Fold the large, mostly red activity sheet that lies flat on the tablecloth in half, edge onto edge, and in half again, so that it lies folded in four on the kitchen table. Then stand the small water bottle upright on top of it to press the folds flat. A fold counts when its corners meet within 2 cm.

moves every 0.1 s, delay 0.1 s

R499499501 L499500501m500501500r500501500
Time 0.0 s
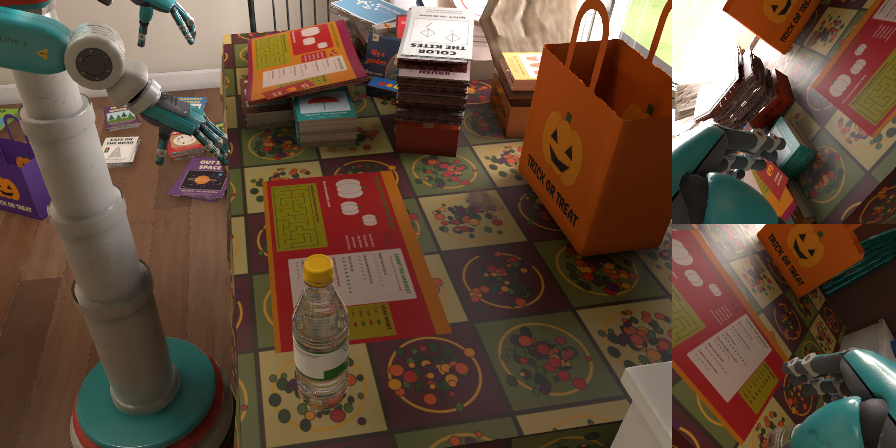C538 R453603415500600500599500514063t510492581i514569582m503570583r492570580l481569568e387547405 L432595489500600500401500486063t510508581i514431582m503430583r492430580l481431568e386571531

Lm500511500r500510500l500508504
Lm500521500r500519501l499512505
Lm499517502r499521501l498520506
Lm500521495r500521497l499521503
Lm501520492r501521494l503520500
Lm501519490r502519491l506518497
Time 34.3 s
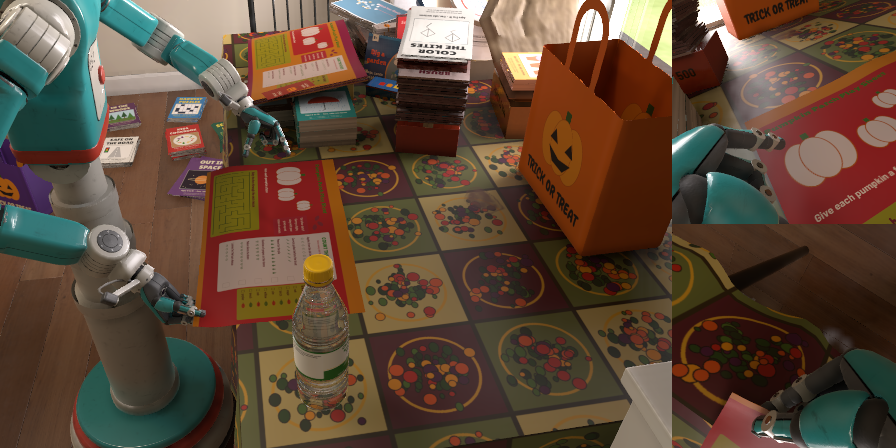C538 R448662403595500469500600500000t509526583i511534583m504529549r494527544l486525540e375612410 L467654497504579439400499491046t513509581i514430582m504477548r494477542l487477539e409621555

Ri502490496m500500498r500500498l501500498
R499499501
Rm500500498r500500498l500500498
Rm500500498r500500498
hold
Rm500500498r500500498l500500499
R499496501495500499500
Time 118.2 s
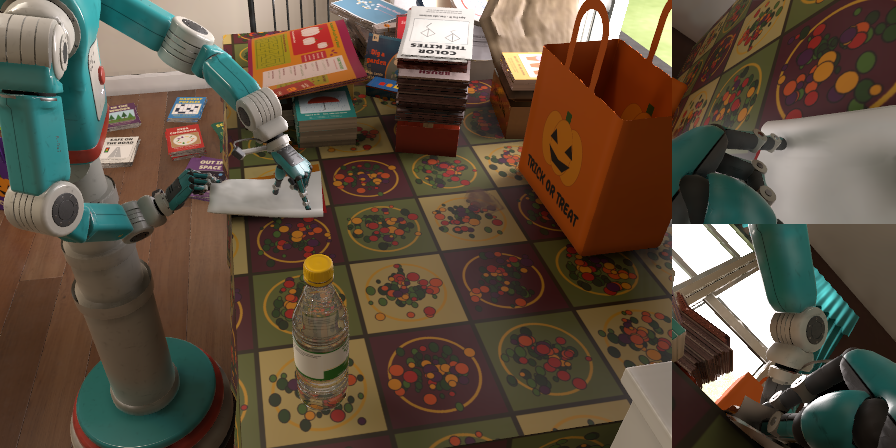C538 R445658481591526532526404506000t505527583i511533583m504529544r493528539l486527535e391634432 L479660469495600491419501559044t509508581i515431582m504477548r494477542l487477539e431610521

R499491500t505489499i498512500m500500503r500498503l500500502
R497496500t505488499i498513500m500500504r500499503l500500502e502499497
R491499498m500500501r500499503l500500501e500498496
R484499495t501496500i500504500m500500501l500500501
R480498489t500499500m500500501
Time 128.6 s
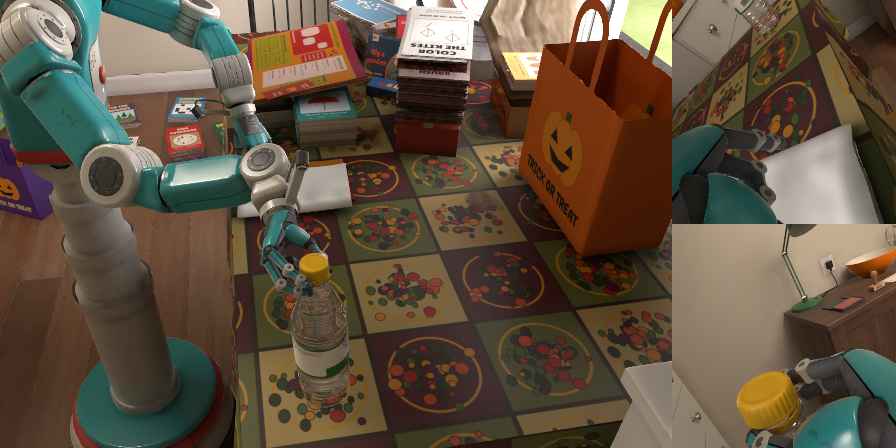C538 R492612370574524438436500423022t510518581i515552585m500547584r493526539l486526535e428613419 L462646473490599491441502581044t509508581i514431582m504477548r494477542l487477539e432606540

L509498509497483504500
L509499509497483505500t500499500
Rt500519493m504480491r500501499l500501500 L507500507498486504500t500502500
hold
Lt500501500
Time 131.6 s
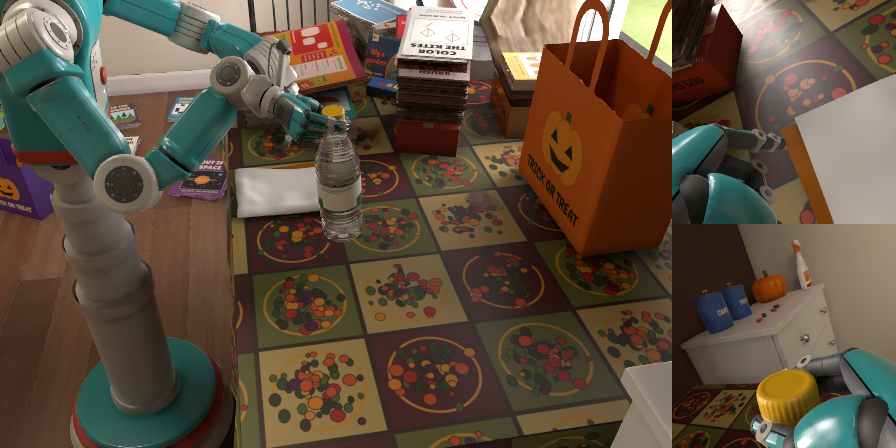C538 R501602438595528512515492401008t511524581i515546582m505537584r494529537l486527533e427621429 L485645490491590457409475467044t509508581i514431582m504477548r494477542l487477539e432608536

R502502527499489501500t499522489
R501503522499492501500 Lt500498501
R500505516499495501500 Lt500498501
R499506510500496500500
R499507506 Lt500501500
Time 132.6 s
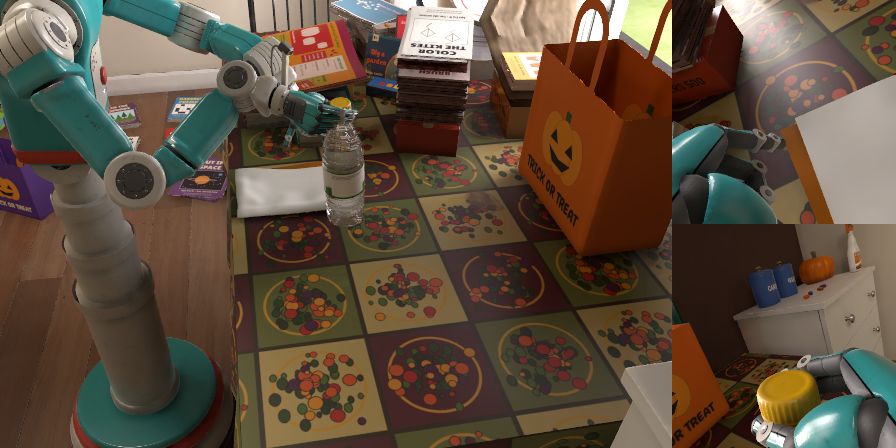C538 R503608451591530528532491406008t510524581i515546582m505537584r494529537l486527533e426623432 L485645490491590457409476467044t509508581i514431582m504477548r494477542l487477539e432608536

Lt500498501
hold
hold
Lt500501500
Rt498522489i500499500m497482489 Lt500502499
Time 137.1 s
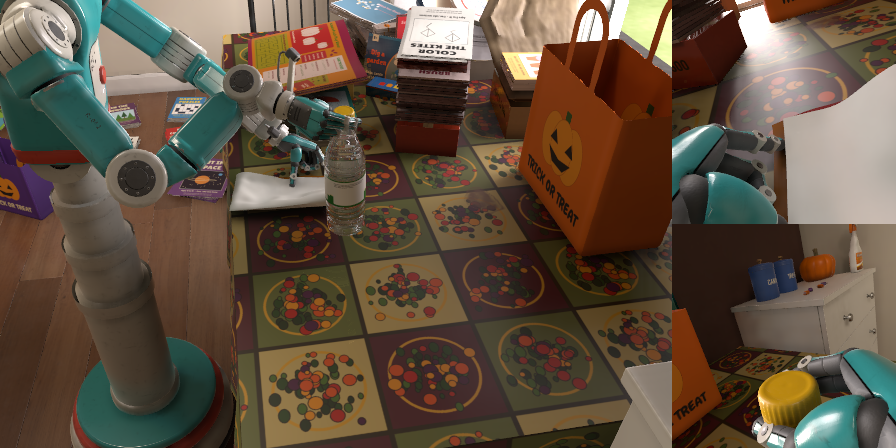C538 R504610452590536526532489406007t509524581i514545582m505536584r494529537l486527533e428622433 L487660485522580444408498460045t512509581i513431582m504477548r494477542l487477539e423620532

R496481504
R493482510500499500500 Lt497499500
R490485517
R487488523500498500500
R485492526500497500500 Lt497498501
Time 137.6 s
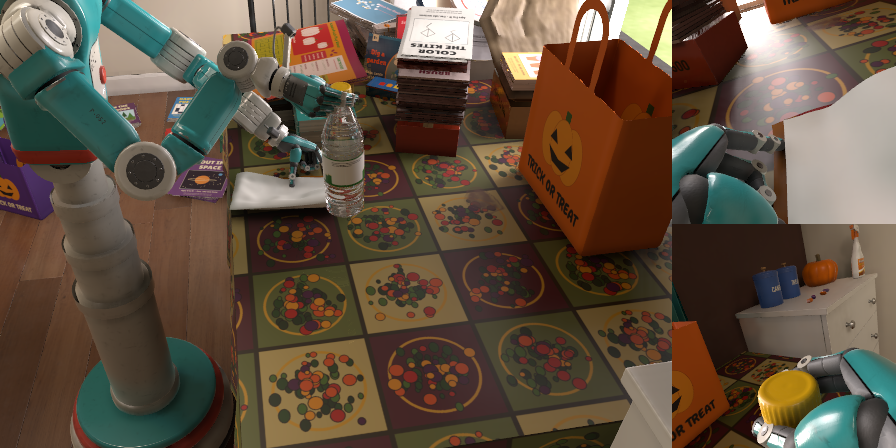C538 R502602457589536527533489406007t509524581i515546582m505536584r494529537l486527533e431621436 L487660485522580444408498460045t512509581i513431582m504477548r494477542l487477539e423620532

R484496528500497500500
R484499528500497500500 Lt497499500
R485501526500497500500 Lt497500500
R486502523500497500500
R489504519 Lt497499500
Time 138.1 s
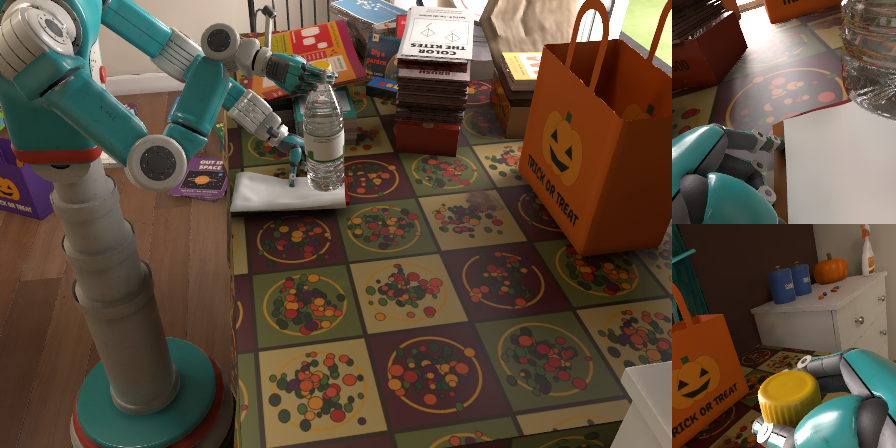C538 R495602471588536532538489408007t509524581i515546582m505536584r494529537l486527533e430623444 L487660485522580444408498461045t512509581i513430582m504477548r494477542l487477539e423620532

R492505514500498500500 Lt497500500
R495506508e500501501
R497505502 Lt497499500
Lt497500500
hold
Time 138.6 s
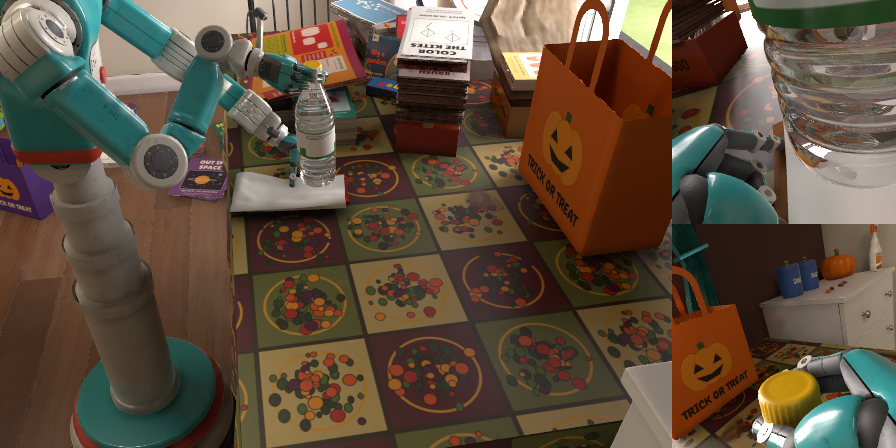C538 R492605476587536534540489409007t509524581i515546582m505536584r494529537l486527533e429625445 L487660485522580444408498461045t512509581i514430582m504477548r494477542l487477539e423620533

Lt497499500
Lt497500500
R499500500499500500500
R499505501498500501500 Lt497499500
R500509502 Lt497500500
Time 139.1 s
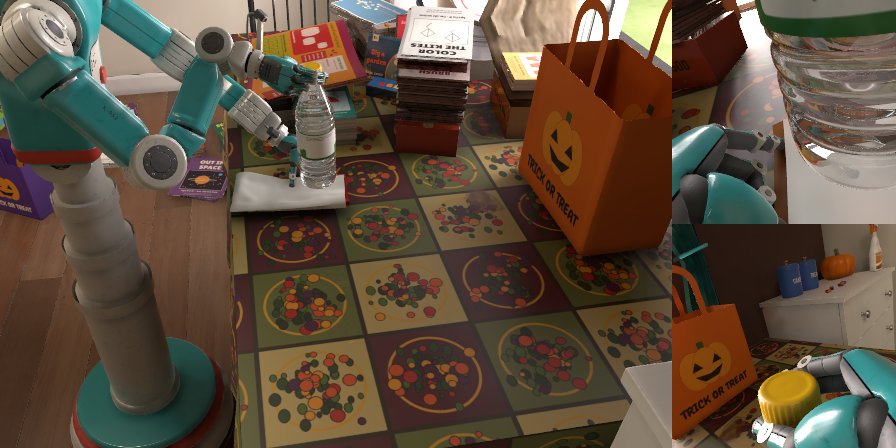C538 R492606476587536534540488409007t509524581i515546582m505536584r494529537l486527533e429625445 L487660485522580444408498461045t512509581i514430582m504477548r494477542l487477539e423620533

R500511502498500501500
R500510502498500501500 Lt497499500
R499507501 Lt497500500
R499504500
R499502500 Lt497499500
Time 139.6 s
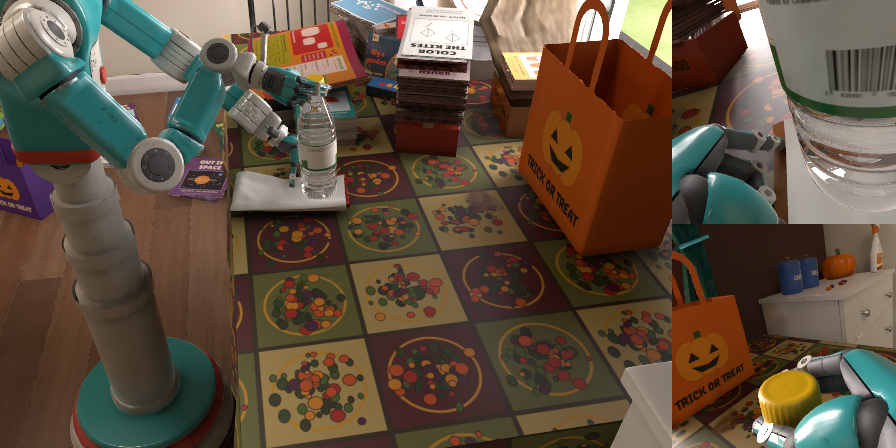C538 R493611477586538533540487409007t509524581i515546582m505536584r494529537l486527533e428626445 L487660485522580444408498461045t512509581i514430582m504477548r494477542l487477539e423620533

R498501500 Lt497500500
R498500500
Rt501523488 Lt497499500
Lt497500500
hold
R499500500t500516493m498488494 L495498502t497499500
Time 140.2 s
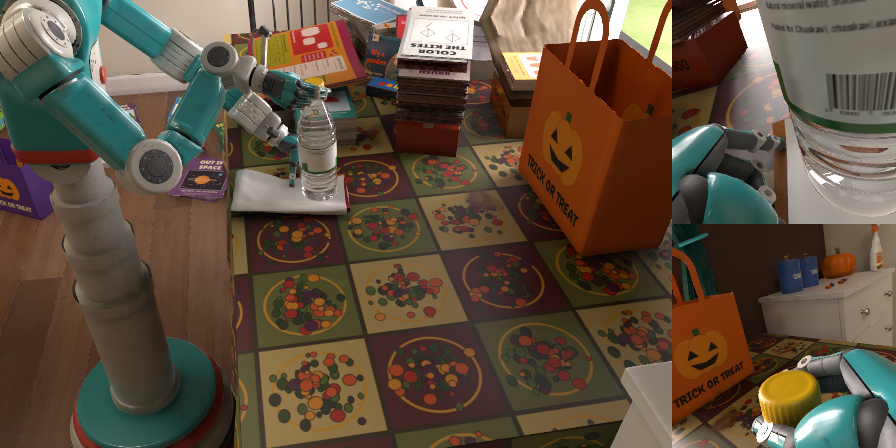C538 R493612477586538533540487409007t510524581i515546582m505536584r494529537l486527533e427626445 L487660485522580444408498461045t512509581i514430582m504477548r494477542l487477539e423620533

Rt500504499i500499500m500497499 L484488509t497500500
Rt500498500i500502500m500501500 L472479515e489500533
R498499501t499497500i500504500m500503499 L464480520t499500500
Rt499494500i500507500m500507499r500500501l500500501 L462485521500501500500t499500500
Rt500480500i500518501m501525497r500498502l500499502 L465483522
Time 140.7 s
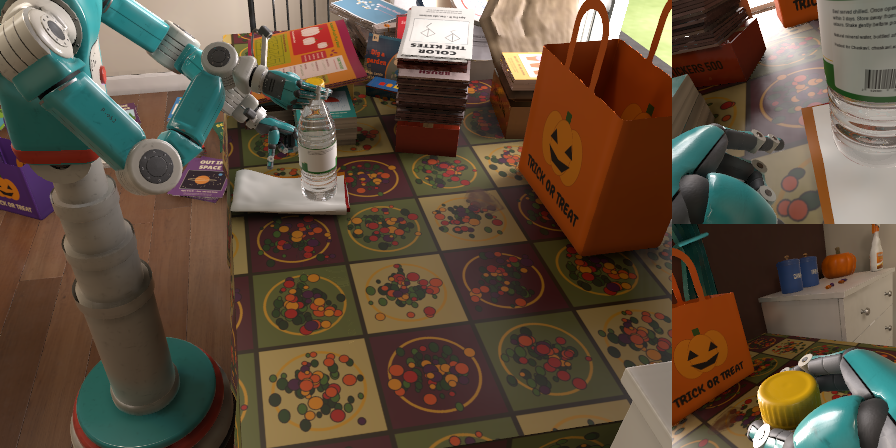C538 R493612477586538533540487410016t510520582i515550582m505540583r493529537l486527534e427626445 L474653494522580444408498461045t509508581i513430582m504477548r494477542l487477539e416621548

Rt500472499i500517501m500534496r500498504l501498503 L470478523500502500500
Rt500478500m500525498r500499505l500499503 L475473524500502500500
Rt500489499i500505499m498509500r500500504 L479469525500502500500
Rr500500503l500500501 L481468525500502500500e488475530
Ri501501500m499497501l501500502 L482468525500502500500t501500500
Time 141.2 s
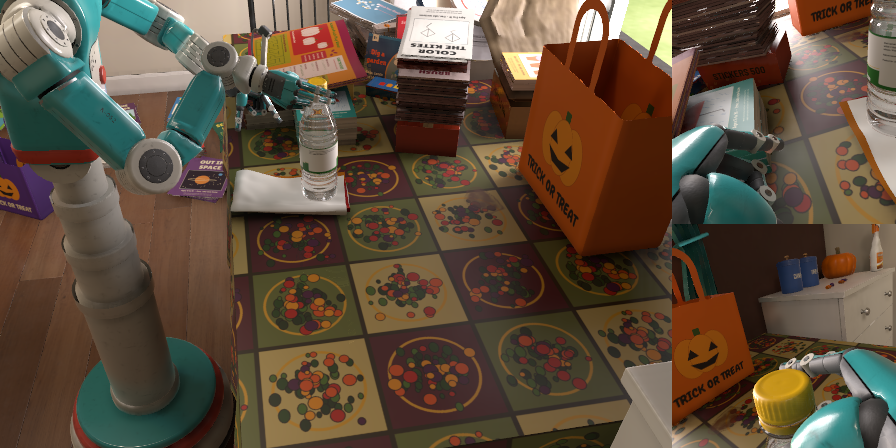C538 R493612477586538533540487410063t510494582i515568583m504570582r494527543l486526537e427626445 L461639507520580444407498464045t508508581i513430582m504477548r494477542l487477539e408613565

L482468525500502500500
Rl500500501 L483472521
Rl500500501 L490484511
L496495503
L499499499t500499500
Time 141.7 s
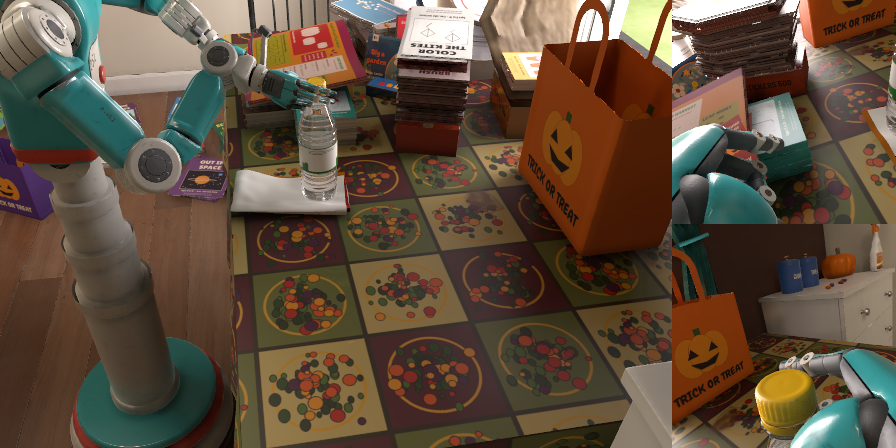C538 R493612477586538533540487410063t510494581i516568583m504568582r494527543l486526539e427626445 L455628516519580443406498465044t509508581i513430582m504477548r494477542l487477539e401603574

hold
hold
Lt500499501
hold
hold
Lt500502500
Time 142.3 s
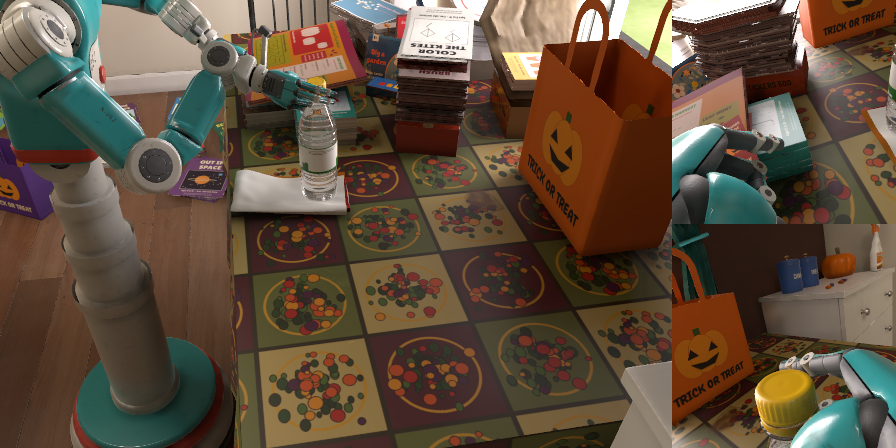C538 R493612477586538533540487409063t510494581i516568583m504568582r494527543l486526539e427626445 L455628516519580443406498465044t509508581i513430582m504477548r494477542l487477539e401603574

hold
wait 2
R499500498 L500499499
L500499498t500499500
hold
L499500499
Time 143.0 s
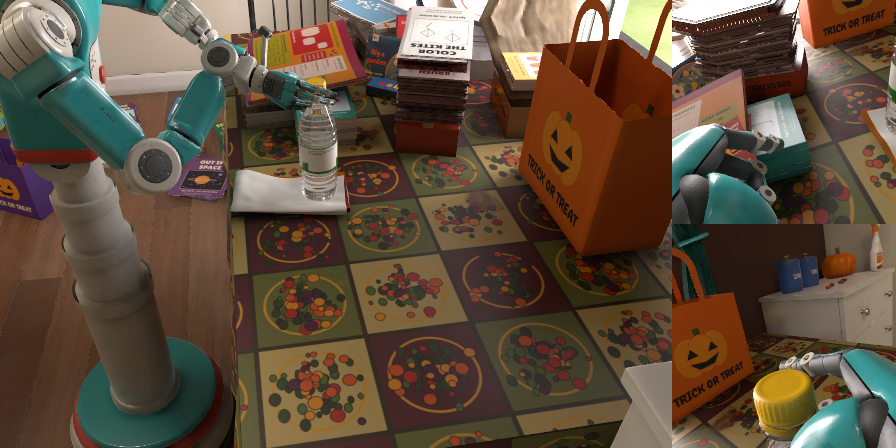C538 R493612477586538533540487410063t510494581i516568583m504568582r494527543l486526539e427626444 L455628516519580443406498465044t509508581i513430582m504477548r494477542l487477539e402603574

R499499499 Lt500499501
hold
R488494494
R473487488 Lt500501500
R469487480
R475491473500501500500
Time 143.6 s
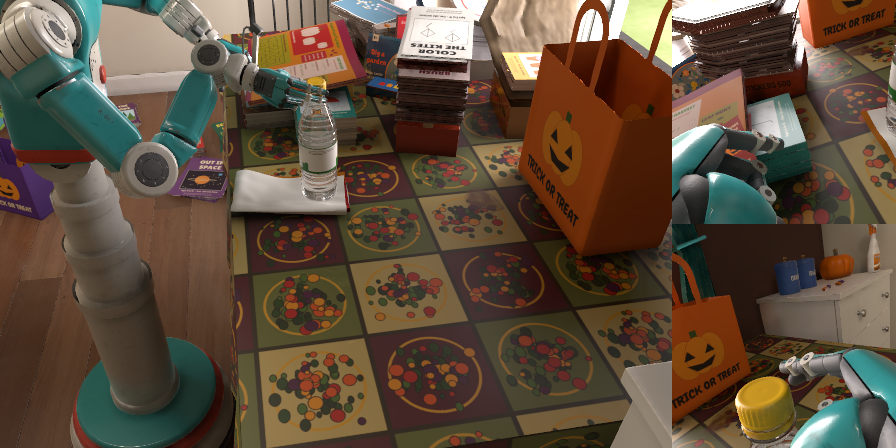C538 R486609474586538533540487410063t510494581i516568583m504568582r494527543l486526539e424627440 L455628516519580443406498465044t509507581i513430582m504477548r494477542l487477539e402603574

R488498466500502500500 Lt500501500
R502505461500503500500
R509508458500504500500
R510509457500504500500e488489468
R509509458500504500500
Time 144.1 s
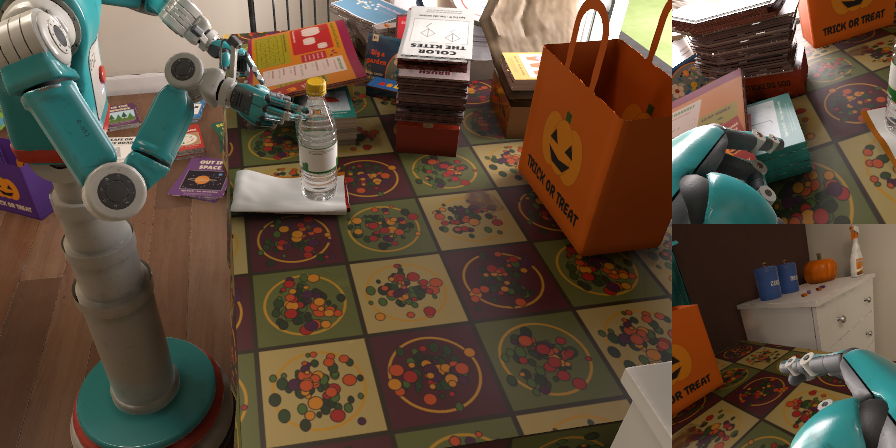C538 R484610454588539529536487408063t510494581i516568583m504568582r494527543l486526539e416625424 L455628516519580443406498465045t509508581i513430582m504477548r494477542l487477539e402603574

R509510458500504500500
R506507470
R502502487
hold
hold
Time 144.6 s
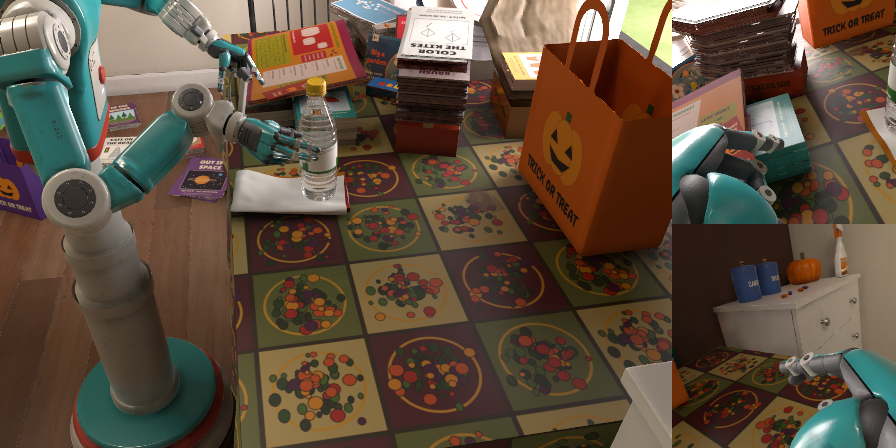C538 R487614439589539525532487406063t510494581i516568583m504568582r494527543l486526539e412621417 L455628515519580443406498465045t509508581i513430582m504477548r494477542l487477539e402603574

hold
hold
hold
R499500501
hold
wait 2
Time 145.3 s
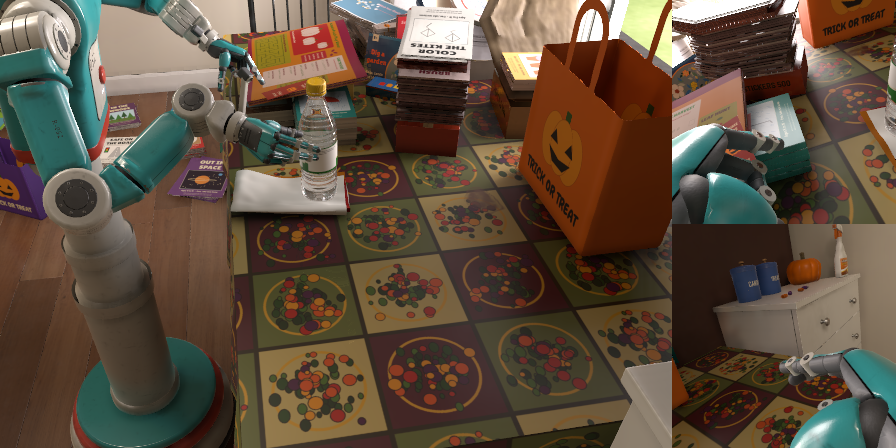C538 R487614440589539525532487406063t510494581i516568583m504568582r494527543l486526539e412621417 L455628516519580443406498465045t509508581i513430582m504477548r494477542l487477539e402603574

hold
hold
hold
hold
hold
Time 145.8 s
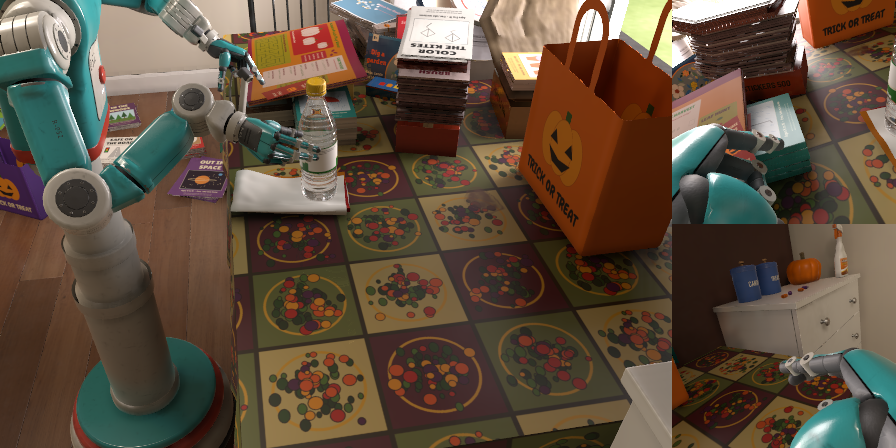C538 R487614440589539525532487406063t510494581i516568583m504568582r494527543l486526539e412621417 L455628516519580443406498465045t509508581i513430582m504477548r494477542l487477539e402603574

hold
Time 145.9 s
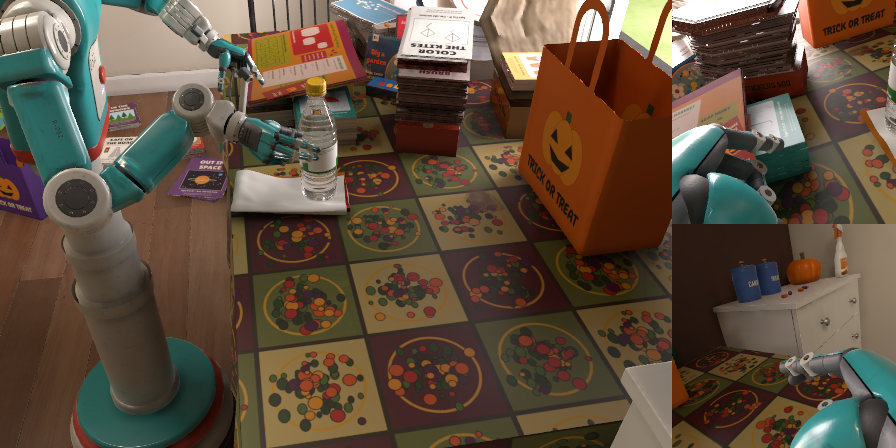C538 R487614440589539525532487406063t510494581i516568583m504568582r494527543l486526539e412621417 L455628516519580443406498465045t509508581i513430582m504477548r494477542l487477539e402603574

hold
hold
hold
hold
hold
hold
hold
Lt500499500
hold
hold
Lt500499501
hold
hold
Lt500502500
hold
hold
hold
hold
Lt500499501
hold
Lt500499500
Lt500501500
Lt500501500
Lt500499500
Lt499500500
hold
Lt500501500
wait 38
Lt500499500
hold
hold
Lt500499501
hold
hold
Lt500502500
hold
hold
hold
hold
Lt500499500
hold
hold
Lt500498501
hold
hold
Lt500502500
hold
hold
hold
hold
Lt500499500
hold
hold
Lt500499501
hold
hold
Lt500501500
hold
hold
Lt500501500
hold
hold
hold
hold
hold
hold
hold
hold
hold
hold
hold
hold
hold
hold
hold
hold
hold
hold
hold
hold
hold
hold
hold
hold
hold
hold
hold
hold
hold
hold
hold
hold
hold
hold
Lt500499500
hold
hold
Lt500499501
hold
hold
Lt500502500
hold
hold
hold
hold
Lt500499500
done
